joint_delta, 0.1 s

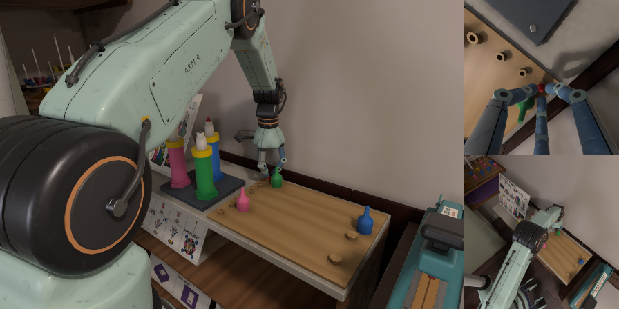R joints -30 53 71 -5 50 11, 519 318 44, 0 0 -100, 93 38 0, 15, tips 0 -16 147, 13 8 147, -14 8 147. Torso joints 284. Base. Camera -22 -268 448, 52 75 -40, 81 -59 -5

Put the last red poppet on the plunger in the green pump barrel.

R500506502499491500499t500501500i501501500m500500500 B500500500
